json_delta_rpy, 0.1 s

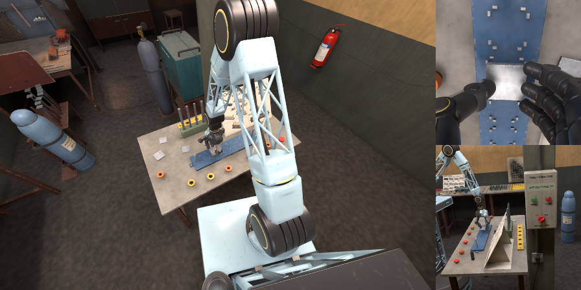R 583 91 78, 0 1 -100, 96 29 0, 35, tips 0 -30 176, 30 28 178, 0 28 178, -30 28 178. Camera 11 188 929, 57 -12 -82, -20 -98 0

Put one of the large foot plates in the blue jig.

{"arm": {"position": {"x": -0.3, "y": -0.4, "z": -1.0}, "grip": 0.13}}
